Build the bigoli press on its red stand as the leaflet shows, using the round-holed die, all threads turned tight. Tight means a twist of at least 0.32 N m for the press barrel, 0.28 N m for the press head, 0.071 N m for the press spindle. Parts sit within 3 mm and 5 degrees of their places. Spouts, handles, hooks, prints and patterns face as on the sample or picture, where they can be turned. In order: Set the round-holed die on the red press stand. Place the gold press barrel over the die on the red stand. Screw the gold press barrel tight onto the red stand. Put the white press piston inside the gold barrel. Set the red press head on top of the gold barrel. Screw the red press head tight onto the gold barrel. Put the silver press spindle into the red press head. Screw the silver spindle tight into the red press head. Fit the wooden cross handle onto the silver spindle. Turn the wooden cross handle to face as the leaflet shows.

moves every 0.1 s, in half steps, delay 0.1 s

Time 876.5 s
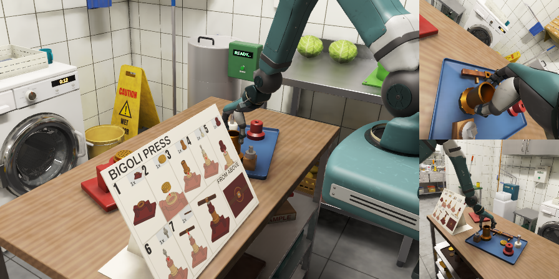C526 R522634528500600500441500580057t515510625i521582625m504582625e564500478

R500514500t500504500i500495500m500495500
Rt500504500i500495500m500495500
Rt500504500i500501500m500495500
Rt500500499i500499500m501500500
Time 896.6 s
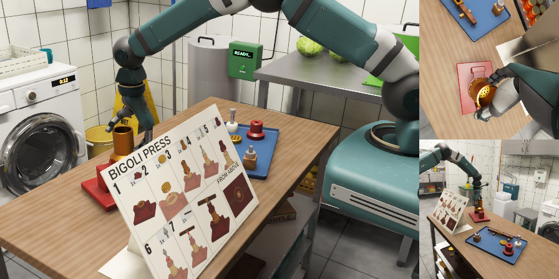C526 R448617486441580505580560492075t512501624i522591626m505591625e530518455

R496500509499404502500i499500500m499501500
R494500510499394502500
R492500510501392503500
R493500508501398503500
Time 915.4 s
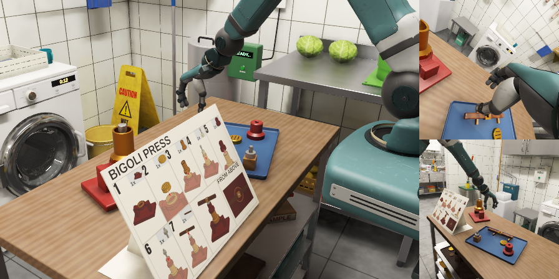C526 R493608525499600500428499569052t515513625i522580626m504580625e562493465

R587530575501522498500
R587532575501522498500
R587534575500522500500
R587536573500522500500
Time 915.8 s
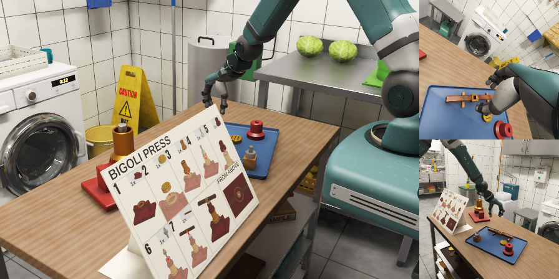C526 R510614540499600500440499580052t515513625i522580626m504580625e566496473

R585536572501520498500
R585538572501520498500
R584542572500520500500
R582544571500520500500
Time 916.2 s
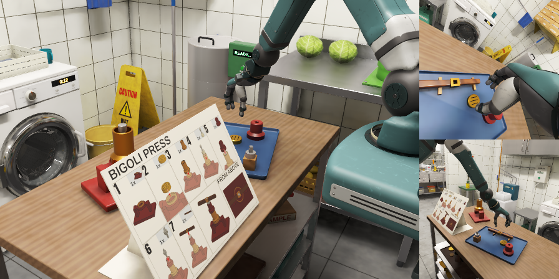C526 R528622555500600500453500588052t515513625i522580626m504580625e571501483

R574544563500516500500
R563538553502514501500
R546530537502510501500
R531520525500506500500
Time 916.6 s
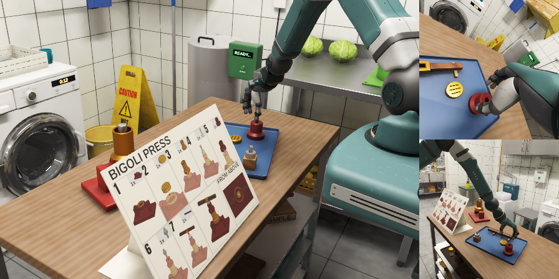C526 R542632568500600500465500593052t515513625i522580626m504580625e575509493

R518510514
R507502505
R503500499502500501500
hold
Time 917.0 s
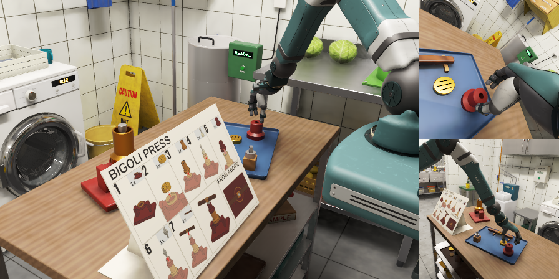C526 R546634572500600500467500594052t515513625i522580626m504580625e577511495

R502500501500500500500
hold
R500500500
hold
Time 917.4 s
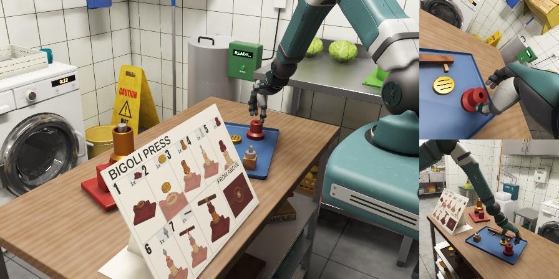C526 R547634571500600500467500595052t515513625i522580626m504580625e577511495

R498504499
R497520501
R497538501t500506500i499494500m500495500
R499542502
R500536500i500494500m500495500
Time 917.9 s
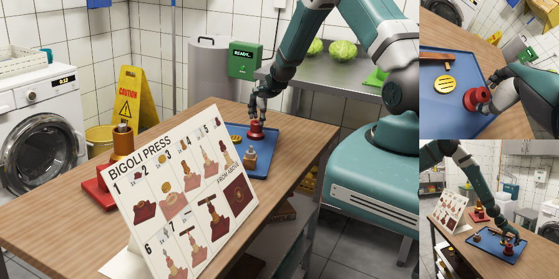C526 R546638572500600500467500595050t515514625i521579626m504579625e576514497

R500518500t500504500i500494500m500495500
Rt500504500i500498500m500495500
Rt500499500m500495500
Rt500508498i500493498m500498499
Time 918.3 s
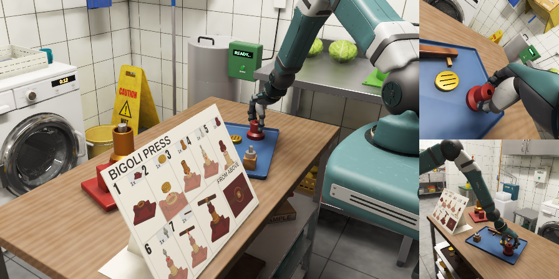C526 R546643572500600500467500595040t515519625i521573626m504573625e575517499

Rt502524494i500482496m500494498
Rt502532491i499478494m500491497
R500500500
Rt503532490i499478493m501490497
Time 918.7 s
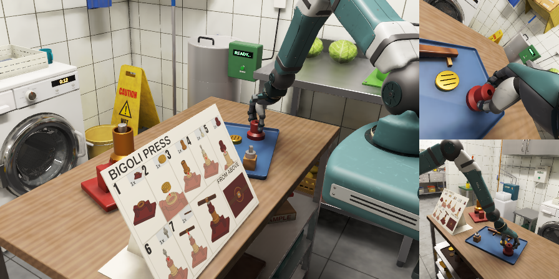C526 R546643572500600500467500595036t515520624i521571626m504572625e575517499

R500498500t503533489m501489497
R500480500t504534489i499477493
R498462499
R487454490500496500500t504538486i498474491m500487495
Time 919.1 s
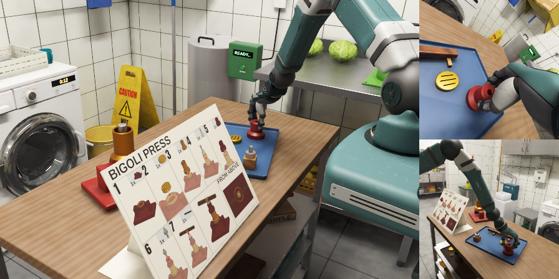C526 R546641572500600500467500595036t515521624i522571626m504572625e575517499

R473454476500494500500t505542483i498471489m500486494
R453452460500490500500
R439446448500486500500m501486495
R430446438500482500500
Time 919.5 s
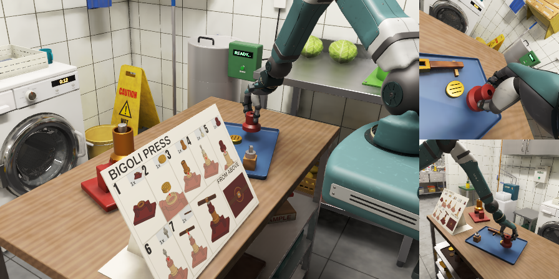C526 R539632566500600500462500592035t515521624i521571625m503571625e574509493

R426446437500482500500
R426446437500482500500
R424446436500482500500
R422448435500480500500
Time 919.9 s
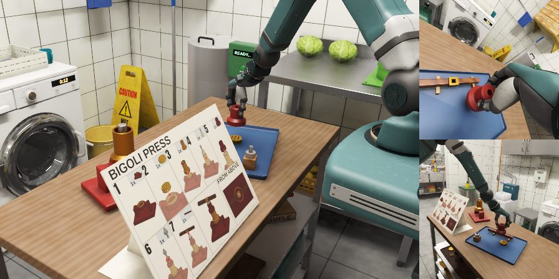C526 R522619551500600500448500586035t515521624i521571625m503571625e569499480

R423450433498480499500
R422450435500480500500
R423450433499480502500
R421452432499480502500
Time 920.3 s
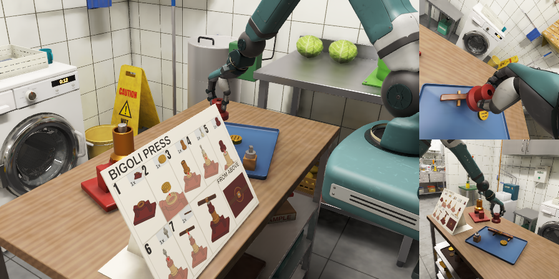C526 R509611539500600501438500578035t515521624i521571625m503571625e567495472

R421454432500480500500
R421456432498480499500
R419458432498480499500
R420460430499480502500
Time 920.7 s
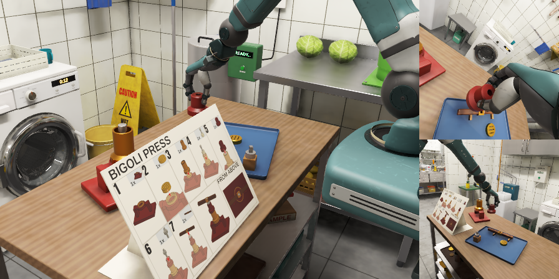C526 R492602525501600500427500568035t515521624i521571625m503571625e565491464

R420462430499480502500
R420464430500480500500
R418466429500480500500
R417472427499480502500
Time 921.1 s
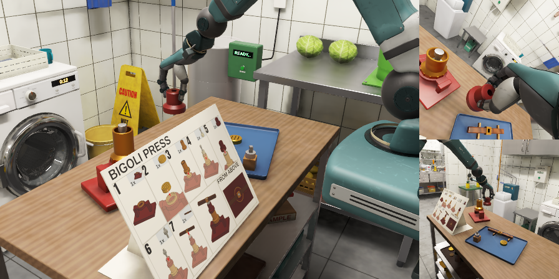C526 R476595511501600500418501557035t515521624i521571625m503571625e561490458

R417476427499482502500
R417480427500482500500
R421484428500482500500
R429490435500484500500
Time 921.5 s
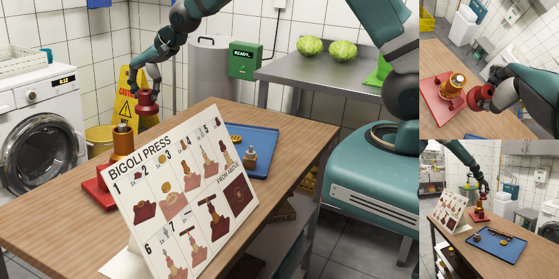C526 R458591496501600500411501545035t515521624i521571625m503571625e555493453

R440494444499488502500
R456498459499492502500
R472500474499494502500
R488500487
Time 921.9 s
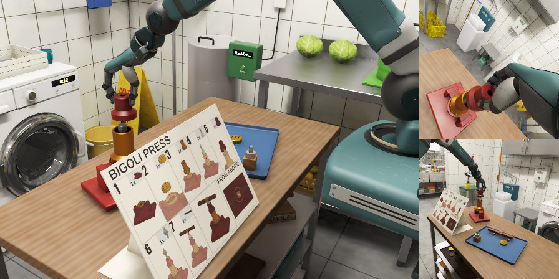C526 R447590486500600500407500537035t515521624i521571625m503571625e548496451

hold
hold
hold
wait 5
Rt503541484
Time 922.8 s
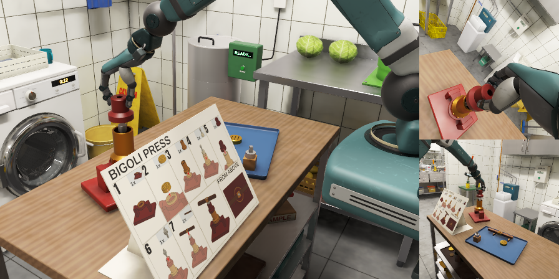C526 R446591485500600500407500537035t515521624i521571625m503571625e547497450

R502494501
hold
R502496501
hold
R502498501
R503506499
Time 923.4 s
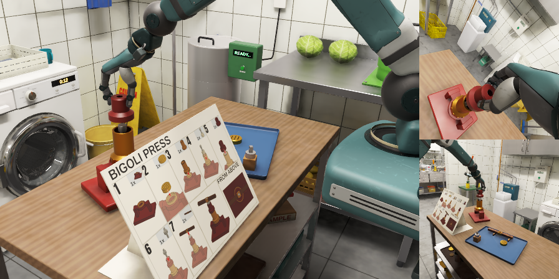C526 R446591485500600500407500537035t515521624i521571625m503572625e547497450

R505516498
R503520497
R503520499
R502520501
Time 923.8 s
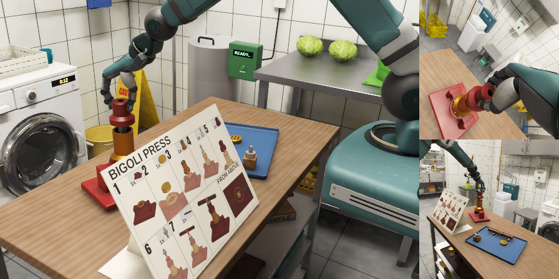C526 R447594485500600500407500537035t514521624i521571625m503572625e547498450

R502520501
R502518501
R500516500
hold
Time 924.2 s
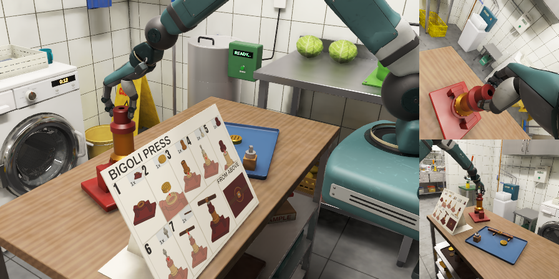C526 R447599485500600500407500537035t515521624i521571625m503572625e545499451

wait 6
R503500499t502522494i500485496m501492497
R503498499t501500500i500499500m500499500
Rt500498500i500502500m500502500
R503496499503496499500t500496500i499504500m500504500
